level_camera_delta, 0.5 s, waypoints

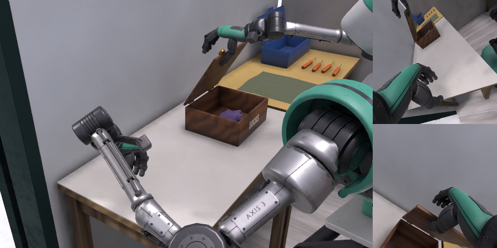R 91 431 1234, -42 87 25, -75 -49 44, 52, tips 15 13 124, 21 80 125, 4 80 125, -12 80 122, -27 82 109. L -123 575 774, 0 100 1, -40 1 -91, 46, tips 15 -16 124, 21 -77 125, 4 -78 125, -12 -78 121, -28 -80 109. Base. Camera 1504, 0 48 88, 100 -1 0

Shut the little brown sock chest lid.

R567568453503484507498t500502500i500500500m500500500r500500500l500500500 L500500500500500500499t500501500i500499500m500500500l500500500 B500500500
